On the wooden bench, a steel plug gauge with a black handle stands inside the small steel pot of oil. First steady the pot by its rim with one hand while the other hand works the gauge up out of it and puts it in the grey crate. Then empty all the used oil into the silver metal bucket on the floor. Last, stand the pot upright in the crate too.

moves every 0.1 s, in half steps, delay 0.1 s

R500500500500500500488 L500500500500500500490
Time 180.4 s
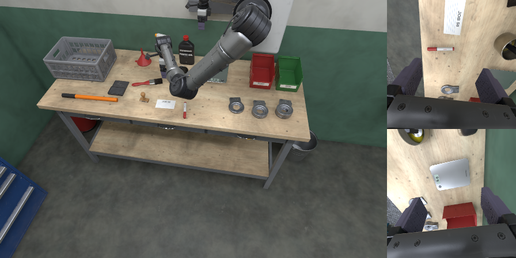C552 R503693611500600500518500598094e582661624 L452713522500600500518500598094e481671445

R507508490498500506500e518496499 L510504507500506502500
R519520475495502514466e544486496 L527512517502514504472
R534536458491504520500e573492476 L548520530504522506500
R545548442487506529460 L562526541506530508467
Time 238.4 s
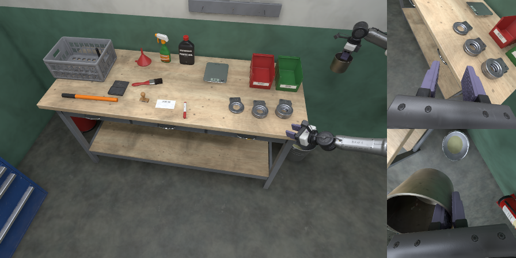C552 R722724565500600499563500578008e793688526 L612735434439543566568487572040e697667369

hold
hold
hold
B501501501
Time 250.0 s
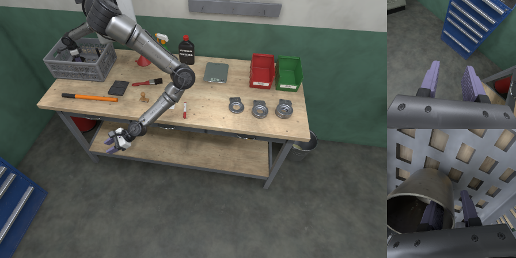C552 R268767621500600498454501589033e339682617 L386734405415543469460487591040e479667458

R500452502
R500442502500500500507
R500430500
R500422500500500500516
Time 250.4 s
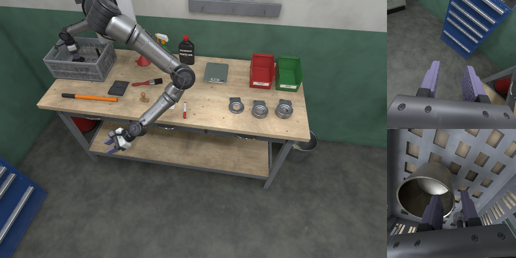C552 R268755621500600500454500589033e344680622 L386734405415543469460487591040e479667458

R500414500
R500410500500500500513
R500412500
R500418500498500500503
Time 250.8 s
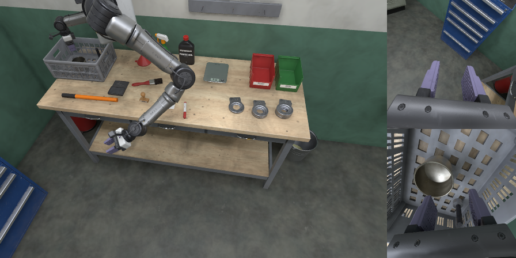C552 R268739621500600501454499589057e348675629 L386734405415543469460487591040e479667458

R500434500
R498452500500500498500
R500476500
R500492500
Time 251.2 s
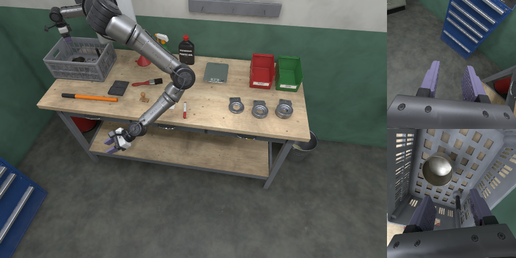C552 R268723621500600500454500589060e349671634 L386734405415543469460487591040e479667458

hold
hold
hold
hold
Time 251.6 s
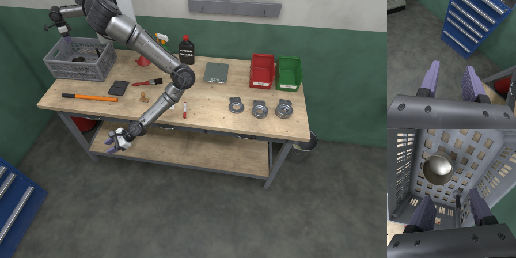C552 R268723621500600500454500589060e348670635 L386734405415543469460487591040e479667458

hold
hold
hold
hold
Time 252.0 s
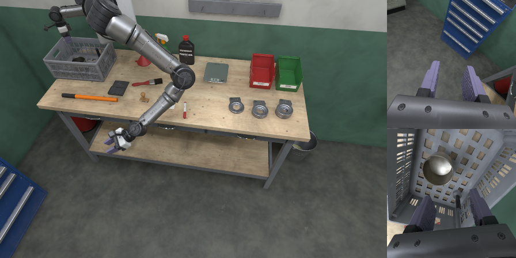C552 R268723621500600500454500589060e348671635 L386734405415543469460487591040e479667458

hold
hold
hold
hold
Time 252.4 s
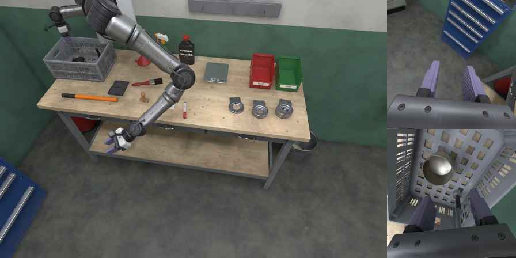C552 R268723621500600500454500589060e348671635 L386734405415543469460487591040e479667458

hold
hold
hold
hold
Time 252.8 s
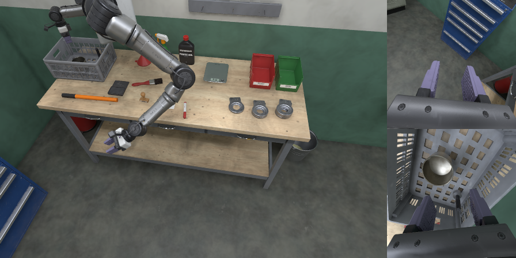C552 R268723621500600500454500589060e348671635 L386734405415543469460487591040e479667458

done
